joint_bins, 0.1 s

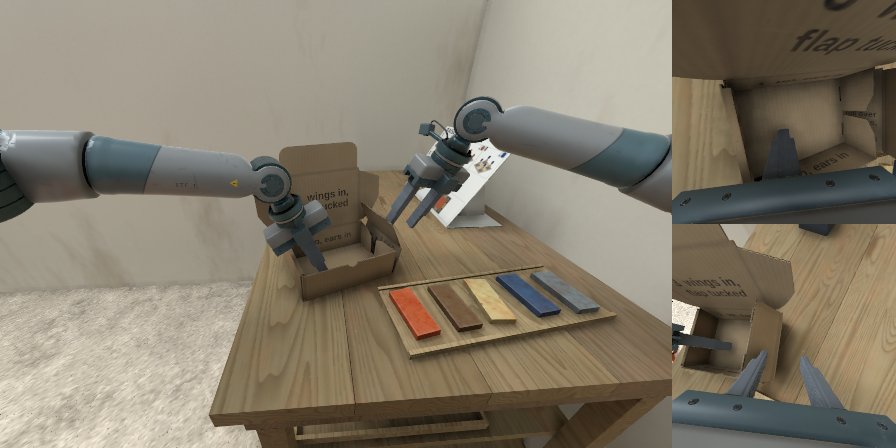R joints 115 53 -93 102 107 -78 39, 633 -244 115, 28 32 -91, 25 -93 -25, 60. L joints 115 20 -108 101 -69 55 -90, 596 -47 16, 10 -37 -92, 24 -89 38, 0. Torso joints 455. Base. Head -8 28. Camera 144 -14 389, 87 -12 -48, -14 -99 0

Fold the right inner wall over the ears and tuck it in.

126 129 127 140 116 137 142 103 128 128 128 128 128 128 128 0 128 128 128 128 128 128
